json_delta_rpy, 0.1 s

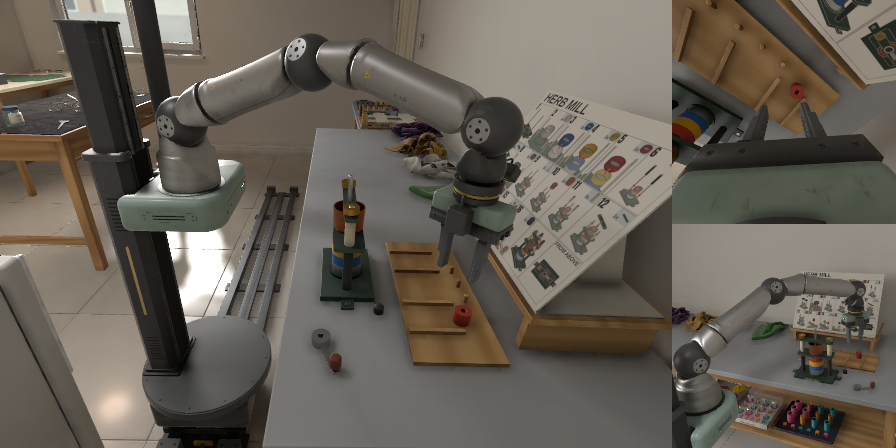R 609 -403 909, -1 0 -100, 68 -74 0, 46. Base. Camera 398 -891 1240, 2 88 -47, 100 -1 3

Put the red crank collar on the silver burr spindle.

{"arm": {"position": {"x": 4.0, "y": -4.5, "z": -11.2}, "rotation": {"roll": -0.1, "pitch": -0.1, "yaw": 3.2}}}
